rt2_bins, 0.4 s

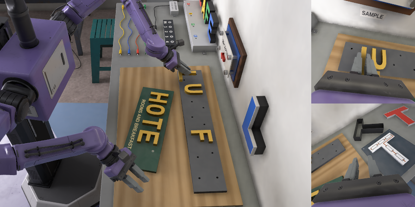R 542 -380 154, 72 -22 -66, -30 -95 0, 29. L 635 266 87, 72 13 -68, 18 -98 0, 13. Camera 658 -856 1063, -10 67 -73, 99 16 1

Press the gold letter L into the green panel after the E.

0 128 128 128 128 128 128 174 107 55 128 128 128 118 255
